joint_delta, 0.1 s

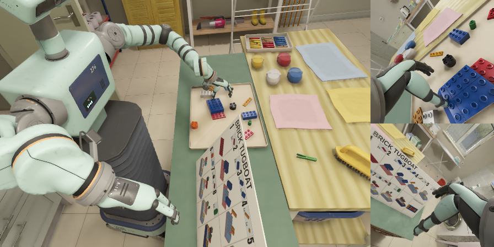R joints 16 129 -3 119 122 -54 49, 429 -363 351, -1 0 -100, 100 0 -1, 81, tips 13 -10 103, 18 89 104, 3 90 105. L joints 38 65 -49 109 56 -85 104, 494 324 39, -3 -1 -100, -91 -41 3, 73, tips 11 4 105, 20 -81 106, 6 -82 105. Torso joints 260. Base. Camera 570 -483 748, -23 64 -74, 97 22 -11

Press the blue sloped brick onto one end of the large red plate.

R512500491503501498500500 L508518496529499485525498t503497500i500500500m500500500 B500500500
